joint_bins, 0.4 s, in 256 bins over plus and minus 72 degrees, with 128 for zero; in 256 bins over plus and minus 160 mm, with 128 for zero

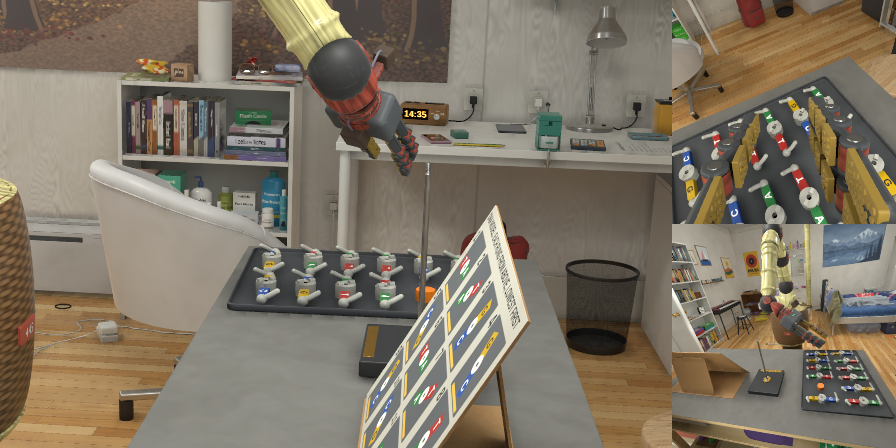R joints -1 26 27 90 82 55 54, 686 236 233, 24 81 -53, 92 -37 -15, 45. Torso joints 294. Camera 696 -1428 527, -5 97 -24, 100 6 3

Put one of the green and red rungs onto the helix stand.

119 157 117 96 112 132 137 86 128
